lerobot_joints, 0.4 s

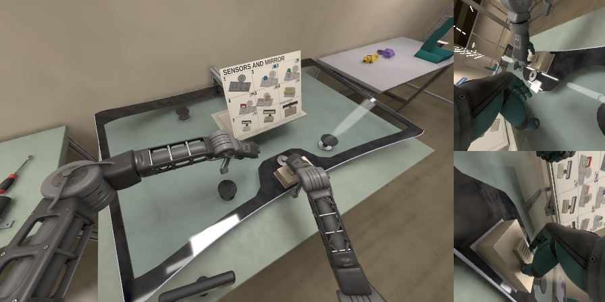R joints 17 21 -14 104 3 -68 -25, 620 -293 959, 32 -53 -79, 85 52 0, 18, tips 15 25 124, 16 69 125, 6 45 62, -10 43 55. L joints 82 22 -92 85 -110 41 161, 623 -45 1018, 42 7 -90, -18 98 -1, 51, tips 15 -14 124, 21 -79 125, 4 -80 126, -13 -80 122. Torso joints 413. Base. Camera 234 6 1569, 60 5 -80, 8 -100 0
{"right_j1.pos": 17.0, "right_j2.pos": 21.0, "right_j3.pos": -14.5, "right_j4.pos": 104.1, "right_j5.pos": 3.4, "right_j6.pos": -68.3, "right_j7.pos": -25.3, "right_grip.pos": 18, "right_thumb_x.pos": 15.2, "right_thumb_y.pos": 24.5, "right_thumb_z.pos": 124.2, "right_index_x.pos": 15.5, "right_index_y.pos": 69.3, "right_index_z.pos": 125.4, "right_middle_x.pos": 6.1, "right_middle_y.pos": 44.9, "right_middle_z.pos": 62.3, "right_ring_x.pos": -9.9, "right_ring_y.pos": 43.0, "right_ring_z.pos": 55.4, "left_j1.pos": 81.9, "left_j2.pos": 22.3, "left_j3.pos": -92.4, "left_j4.pos": 84.5, "left_j5.pos": -110.1, "left_j6.pos": 41.1, "left_j7.pos": 161.2, "left_grip.pos": 53, "left_thumb_x.pos": 14.9, "left_thumb_y.pos": -13.8, "left_thumb_z.pos": 123.8, "left_index_x.pos": 21.0, "left_index_y.pos": -79.2, "left_index_z.pos": 125.3, "left_middle_x.pos": 4.1, "left_middle_y.pos": -79.9, "left_middle_z.pos": 125.6, "left_ring_x.pos": -13.0, "left_ring_y.pos": -79.9, "left_ring_z.pos": 121.6, "t1.pos": 413.0, "forward.pos": 0.0, "left.pos": 0.0, "turn_left.pos": 0.0}

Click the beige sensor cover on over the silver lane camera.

{"right_j1.pos": 17.2, "right_j2.pos": 21.0, "right_j3.pos": -14.4, "right_j4.pos": 104.3, "right_j5.pos": 3.3, "right_j6.pos": -68.5, "right_j7.pos": -25.3, "right_grip.pos": 22, "right_thumb_x.pos": 15.2, "right_thumb_y.pos": 21.0, "right_thumb_z.pos": 124.3, "right_index_x.pos": 15.5, "right_index_y.pos": 72.7, "right_index_z.pos": 125.6, "right_middle_x.pos": 6.1, "right_middle_y.pos": 45.0, "right_middle_z.pos": 62.2, "right_ring_x.pos": -9.9, "right_ring_y.pos": 43.0, "right_ring_z.pos": 55.3, "left_j1.pos": 81.9, "left_j2.pos": 22.3, "left_j3.pos": -92.4, "left_j4.pos": 84.4, "left_j5.pos": -110.1, "left_j6.pos": 41.0, "left_j7.pos": 161.2, "left_grip.pos": 52, "left_thumb_x.pos": 14.9, "left_thumb_y.pos": -13.9, "left_thumb_z.pos": 123.8, "left_index_x.pos": 20.9, "left_index_y.pos": -79.2, "left_index_z.pos": 125.3, "left_middle_x.pos": 4.1, "left_middle_y.pos": -79.8, "left_middle_z.pos": 125.6, "left_ring_x.pos": -13.0, "left_ring_y.pos": -79.9, "left_ring_z.pos": 121.6, "t1.pos": 413.2, "forward.pos": 0.1, "left.pos": -0.1, "turn_left.pos": 0.0}
